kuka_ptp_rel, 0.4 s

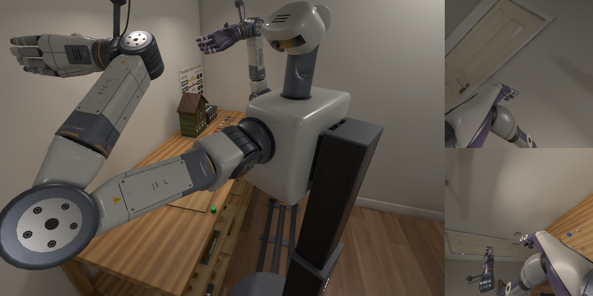R joints 75 17 -8 107 95 -90 115, 426 -42 687, -41 91 7, 81 40 -43, 96, tips 15 -12 123, 21 106 124, 4 106 125, -13 107 122, -28 104 102. L joints 24 94 29 138 40 -98 147, 407 443 680, 100 4 -1, 4 -100 -6, 96, tips 15 12 123, 21 -106 124, 4 -106 125, -13 -107 122, -28 -104 102. Torso joints 814. Base. Camera -222 538 711, 63 -60 -50, -70 -72 -1

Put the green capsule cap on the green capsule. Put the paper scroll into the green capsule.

R: PTP_REL {A1 0.04, A2 0.00, A3 -0.01, A4 0.10, A5 0.00, A6 0.01, A7 0.11}
L: PTP_REL {A1 0.12, A2 -0.16, A3 0.07, A4 0.04, A5 0.01, A6 -0.11, A7 -0.18}
SET_base({forward 11.2, left -21.5, turn_left 10.06})
